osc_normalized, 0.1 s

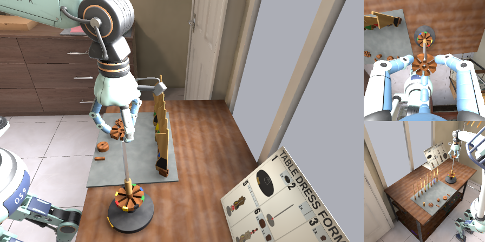R 452 -88 366, 0 1 -100, -53 -85 -1, 50, tips 0 -33 146, 28 16 146, -29 17 146. Base. Camera 554 -508 717, 8 79 -61, 100 -4 7

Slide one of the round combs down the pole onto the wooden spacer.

[-0.002, -0.002, -0.012, 0.001, 0.000, -0.007, 0.50, 0.000, 0.000, 0.000, 0.000, 0.000, 0.000, 0.000, 0.000, 0.000, 0.000, 0.000, 0.000]
